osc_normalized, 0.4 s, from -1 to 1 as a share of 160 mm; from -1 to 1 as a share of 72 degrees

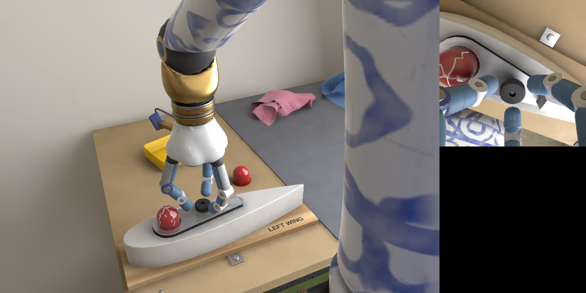R 393 42 935, 0 0 -100, -6 -100 0, 33, tips 0 -25 147, 21 12 146, -21 12 146. Base. Camera -39 167 1306, 80 -30 -52, -38 -92 -5

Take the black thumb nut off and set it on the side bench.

[-0.002, 0.001, -0.016, 0.000, 0.002, -0.640, 0.54, 0.000, 0.006, -0.001, 0.000, 0.000, 0.000, 0.007, -0.004, 0.000, 0.000, 0.000, 0.000]
